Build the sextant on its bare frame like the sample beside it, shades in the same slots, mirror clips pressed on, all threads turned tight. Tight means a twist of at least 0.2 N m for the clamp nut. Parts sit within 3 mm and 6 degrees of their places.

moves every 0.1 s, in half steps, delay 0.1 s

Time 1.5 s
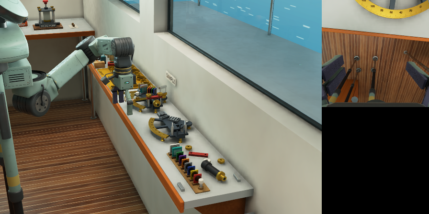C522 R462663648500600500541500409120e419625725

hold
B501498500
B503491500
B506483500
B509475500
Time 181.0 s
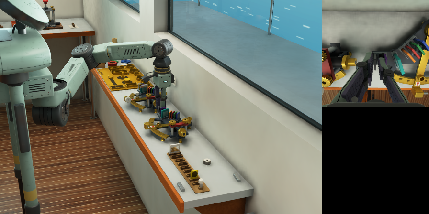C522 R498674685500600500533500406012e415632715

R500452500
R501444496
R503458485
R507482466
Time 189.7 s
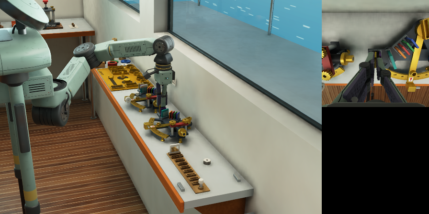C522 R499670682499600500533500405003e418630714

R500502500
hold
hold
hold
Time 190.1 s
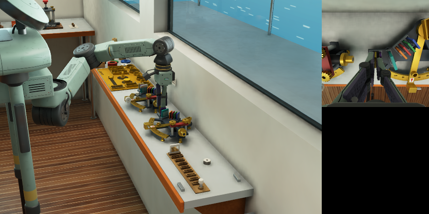C522 R499671682499600500533500405003e417631714

hold
hold
R500498500
R501496498
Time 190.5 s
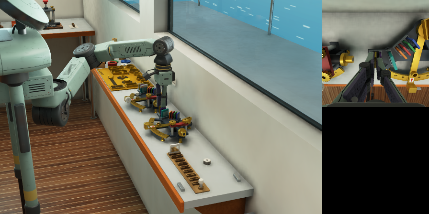C522 R499671682499600500533500405003e417631714

hold
R500498500500500500510
R500500500500500500503
R500498500
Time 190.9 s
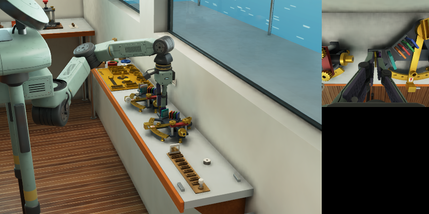C522 R499670682499600500533500405009e418630714

R500486500
R500472500
R499458497
R501454488500500500506
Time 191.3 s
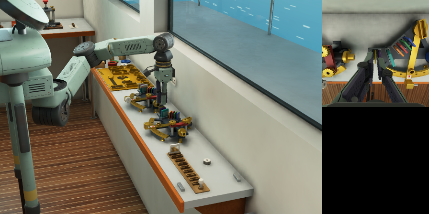C522 R499666682499600500533500405008e418629713

R504466466501500498500
R508486442502500497500
R513498411502500494500
R514500388502500494500
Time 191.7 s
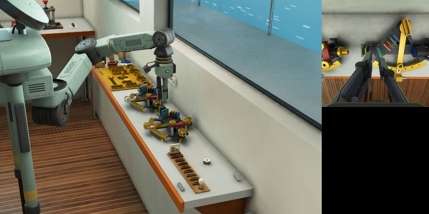C522 R500661674501600501533501405014e421625711

R516500372503500492500
R516500368501500491500e556468458
R516500368501500491500e571488457
R516502368501500491500e582500452
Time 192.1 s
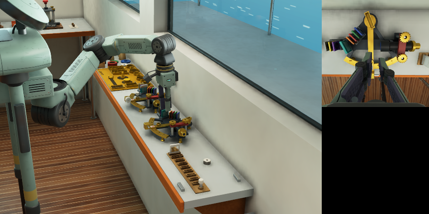C522 R504661647507600503533501406014e431620704

R517510370501500491500e585508447
R515520369501500491500e590516441
R514538381501500491500e580518441
R512550401500500493500e559510446
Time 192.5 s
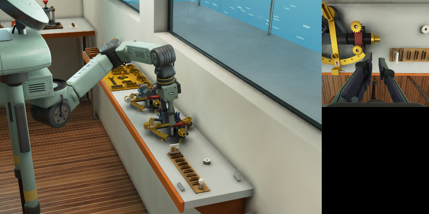C522 R507663619513599505533501406014e450621692

R509544431501502496500
R505530457499502497500
R504516481499500497500
hold
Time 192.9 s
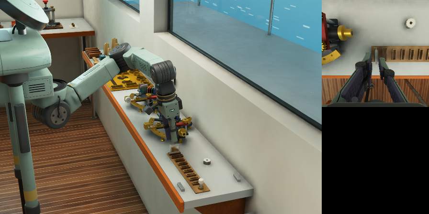C522 R508672606516599506532501405014e459622683

hold
hold
hold
R503512502499500502500
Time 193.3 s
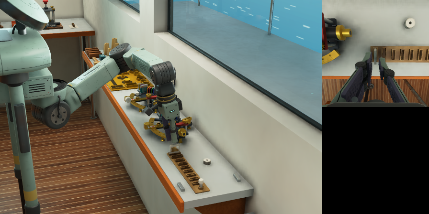C522 R508672606516598506533500405014e460622683

R505524503
R505534503
R506532502
R504520501
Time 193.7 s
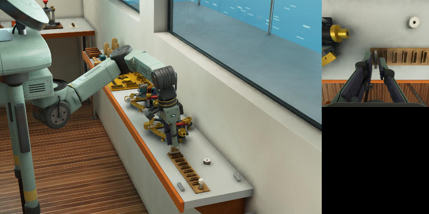C522 R509677606515599506532500405014e460624683

R502508501
R500502500
hold
R500500500500500500486
hold
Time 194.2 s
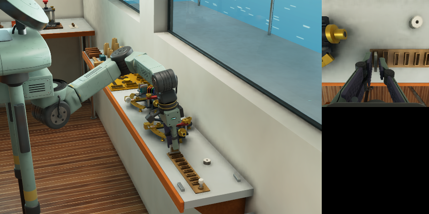C522 R510679606516599506533500405014e461626684

hold
hold
hold
hold
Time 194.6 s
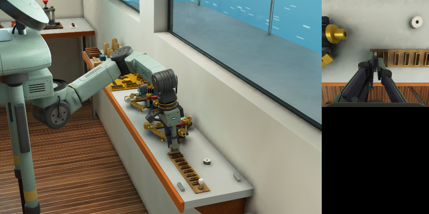C522 R510679606516599506533500405006e461626684

hold
hold
R500490500
R500476500
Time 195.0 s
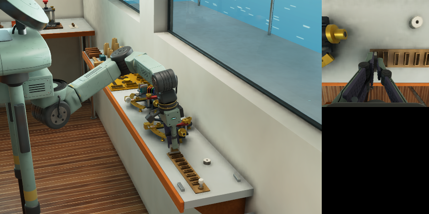C522 R510679606516599506533500405005e461626684

R500454500
R501436506
R505424521500496500500
R511426544500490500500
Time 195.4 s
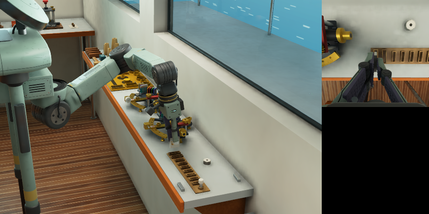C522 R510670607516599506532500405005e459622683

R519440574500484500500
R525456600500478500500
R531476621500476500500
R532492626501474498500
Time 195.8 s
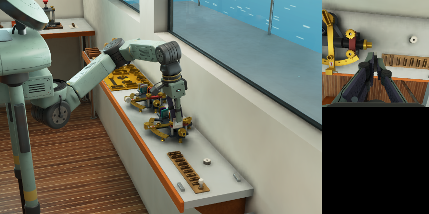C522 R513657621515599507542500409005e453618688

R532504626503474499500
R532510626503474499500
R528522607501478498500
R523532586501482498500
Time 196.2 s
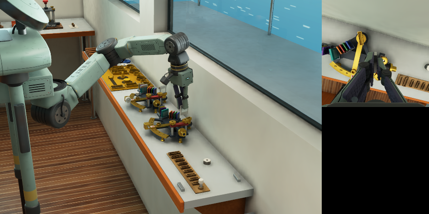C522 R520657648513599510559500419005e444621697

R515538559503488499500
R507536532502494501500
R502530511
R502518501
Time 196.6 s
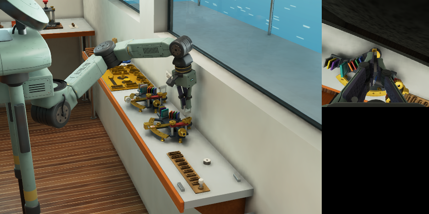C522 R524664661512599512566500425005e442625701

hold
R500502500
hold
hold
R498500499
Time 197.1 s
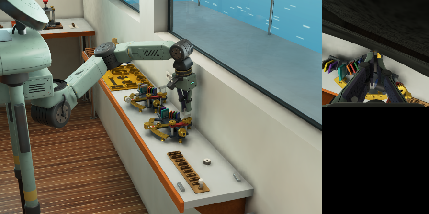C522 R524666662512599512566500425005e441626701

R498502499501498498500
R498504499
R498504499500500500500
R500506500
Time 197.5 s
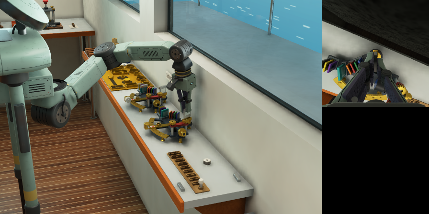C522 R523667661513598512567500426005e441626702

R500508500
R500510500
R500510500
R500510500
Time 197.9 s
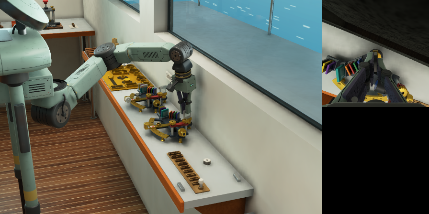C522 R523669661513598512567500425005e441627702

R500510500
hold
R500502500
hold
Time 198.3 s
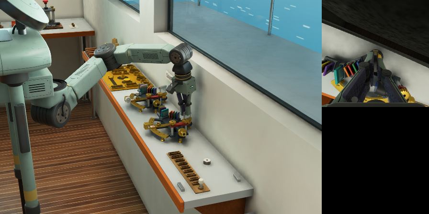C522 R523670662513598512567500425005e441628702

hold
R500500500500500500510
R500500500500500500506
hold
hold
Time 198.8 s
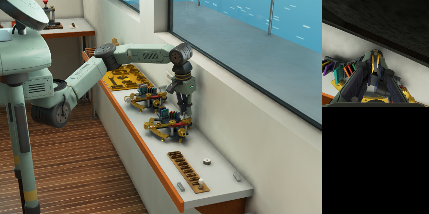C522 R523670662513598512567500425013e441628702

R500494500
R500480500
R500462500
R500444500
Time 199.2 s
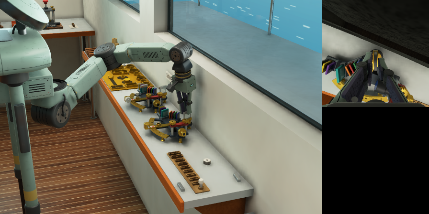C522 R523668662513598512567500425012e441627702

R500446493500498500500
R499464477500494500500
R496488453500486500510
R495504426500476500500
